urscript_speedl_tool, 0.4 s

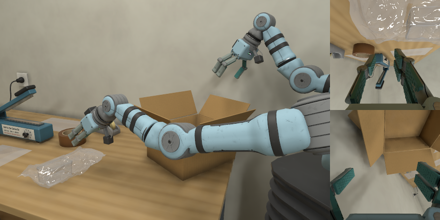R 244 138 975, -44 85 29, -77 -19 -61, 120. L -295 330 805, -65 62 44, -56 0 -83, 40. Camera 449, 0 28 96, 100 -1 0

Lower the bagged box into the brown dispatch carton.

speedl(in_tool([0.000, 0.000, 0.000, 0.00, 0.00, 0.00]), a=5) # right
rq_move(0) # right
speedl(in_tool([0.091, -0.006, 0.062, 0.00, 0.00, 0.00]), a=5) # left
rq_move(171) # left
